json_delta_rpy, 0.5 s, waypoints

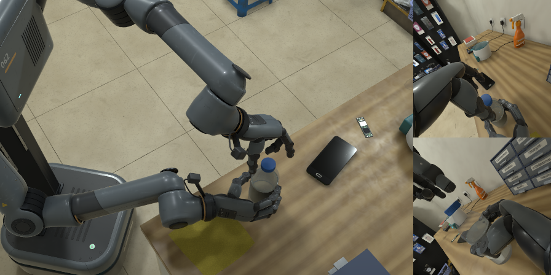R 718 -122 89, 47 86 -20, 88 -48 0, 57, tips 16 9 124, 27 82 125, 6 83 125, -16 83 121. L 720 -122 210, 21 -14 -97, -75 -66 -7, 54, tips 17 -2 125, 28 -92 127, 6 -52 105, -13 -40 66. Camera 679 -672 1121, -10 53 -84, 98 19 1

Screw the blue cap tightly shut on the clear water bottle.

{"right": {"position": {"x": 0.0, "y": -0.6, "z": -0.1}, "rotation": {"roll": 0.1, "pitch": 0.0, "yaw": 0.0}, "grip": 0.44, "thumb": {"thumb_x": 3.2, "thumb_y": 41.0, "thumb_z": -9.9}, "index": {"index_x": 0.0, "index_y": -22.1, "index_z": -3.7}, "middle": {"middle_x": 0.0, "middle_y": -13.3, "middle_z": -2.2}, "ring": {"ring_x": -3.0, "ring_y": -5.0, "ring_z": -0.5}}, "left": {"position": {"x": 0.0, "y": -0.5, "z": -0.1}, "grip": 1.00, "thumb": {"thumb_x": 0.1, "thumb_y": 14.6, "thumb_z": -3.0}, "index": {"index_x": 1.4, "index_y": -14.1, "index_z": -3.5}, "middle": {"middle_x": 0.0, "middle_y": -53.7, "middle_z": 20.1}, "ring": {"ring_x": -0.1, "ring_y": 0.0, "ring_z": 0.1}}}
